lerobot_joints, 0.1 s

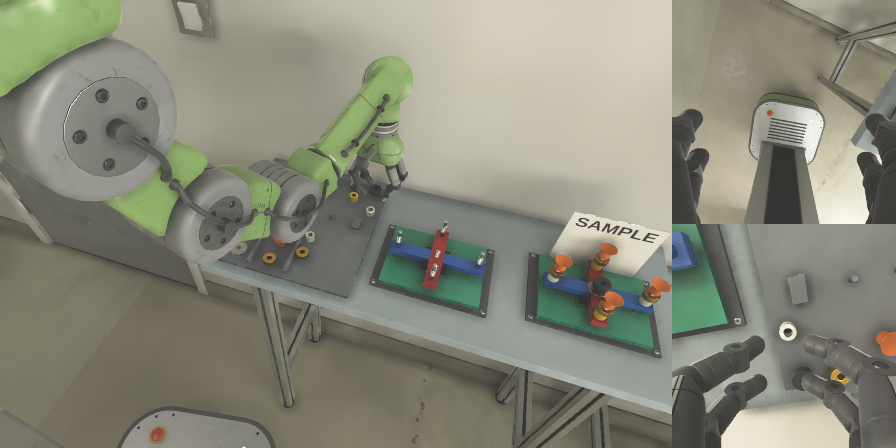R joints 25 23 18 65 130 133 35, 535 -415 81, -1 0 -100, 34 94 -1, 29, tips 19 -23 147, 18 23 147, -18 23 146, -18 -23 147. L joints -17 -35 85 64 118 150 -125, 416 94 168, 0 0 -100, 17 -98 0, 126, tips 18 74 147, 18 -74 147, -18 -74 147, -18 74 147. Torso joints 814. Base. Camera -157 -431 721, 67 10 -74, 15 -99 0
{"right_j1.pos": 25.4, "right_j2.pos": 22.5, "right_j3.pos": 17.6, "right_j4.pos": 65.0, "right_j5.pos": 130.3, "right_j6.pos": 133.5, "right_j7.pos": 35.1, "right_grip.pos": 23, "right_thumb_x.pos": 18.6, "right_thumb_y.pos": -22.6, "right_thumb_z.pos": 146.7, "right_index_x.pos": 18.4, "right_index_y.pos": 22.6, "right_index_z.pos": 146.6, "right_middle_x.pos": -18.4, "right_middle_y.pos": 23.0, "right_middle_z.pos": 146.4, "right_ring_x.pos": -18.4, "right_ring_y.pos": -23.1, "right_ring_z.pos": 146.5, "left_j1.pos": -17.2, "left_j2.pos": -35.0, "left_j3.pos": 84.7, "left_j4.pos": 64.0, "left_j5.pos": 117.9, "left_j6.pos": 150.2, "left_j7.pos": -124.9, "left_grip.pos": 100, "left_thumb_x.pos": 18.4, "left_thumb_y.pos": 74.0, "left_thumb_z.pos": 146.6, "left_index_x.pos": 18.4, "left_index_y.pos": -74.1, "left_index_z.pos": 146.5, "left_middle_x.pos": -18.4, "left_middle_y.pos": -74.1, "left_middle_z.pos": 146.5, "left_ring_x.pos": -18.4, "left_ring_y.pos": 74.1, "left_ring_z.pos": 146.5, "t1.pos": 813.9, "forward.pos": 0.0, "left.pos": 0.0, "turn_left.pos": 0.0}

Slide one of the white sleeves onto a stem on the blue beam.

{"right_j1.pos": 25.0, "right_j2.pos": 23.4, "right_j3.pos": 15.1, "right_j4.pos": 64.6, "right_j5.pos": 133.6, "right_j6.pos": 129.0, "right_j7.pos": 38.6, "right_grip.pos": 24, "right_thumb_x.pos": 18.5, "right_thumb_y.pos": -22.8, "right_thumb_z.pos": 146.8, "right_index_x.pos": 18.4, "right_index_y.pos": 22.9, "right_index_z.pos": 146.7, "right_middle_x.pos": -18.4, "right_middle_y.pos": 22.6, "right_middle_z.pos": 146.6, "right_ring_x.pos": -18.4, "right_ring_y.pos": -23.4, "right_ring_z.pos": 146.8, "left_j1.pos": -17.2, "left_j2.pos": -35.2, "left_j3.pos": 84.8, "left_j4.pos": 64.1, "left_j5.pos": 117.9, "left_j6.pos": 150.3, "left_j7.pos": -124.9, "left_grip.pos": 100, "left_thumb_x.pos": 18.4, "left_thumb_y.pos": 74.0, "left_thumb_z.pos": 146.6, "left_index_x.pos": 18.4, "left_index_y.pos": -74.1, "left_index_z.pos": 146.5, "left_middle_x.pos": -18.4, "left_middle_y.pos": -74.1, "left_middle_z.pos": 146.5, "left_ring_x.pos": -18.4, "left_ring_y.pos": 74.1, "left_ring_z.pos": 146.5, "t1.pos": 813.9, "forward.pos": 0.0, "left.pos": 0.0, "turn_left.pos": 0.0}
